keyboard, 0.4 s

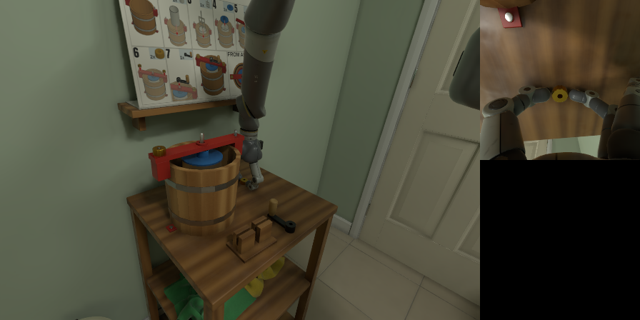R 38 434 740, -2 100 3, -59 -4 81, 32, tips 0 -29 157, 30 123 159, 0 26 160, -30 125 157. Base. Camera 438, 2 42 91, 100 -5 0

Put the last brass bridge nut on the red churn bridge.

> x23 thumb 0 -7 -1 index 0 -2 1 middle 0 -2 -2 ring 0 -3 3
